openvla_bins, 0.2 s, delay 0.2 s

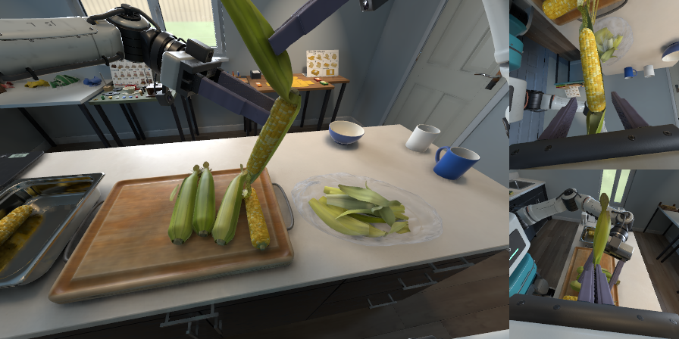R 35 -187 258, -81 51 28, -15 -65 75, 2. L 19 -114 332, 89 44 11, 18 -56 81, 76. Base. Head -12 41. Camera 452, 0 -75 -66

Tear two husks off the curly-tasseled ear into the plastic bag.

128 128 128 128 128 128 0 137 132 130 127 128 129 151 128 128 128 128 128
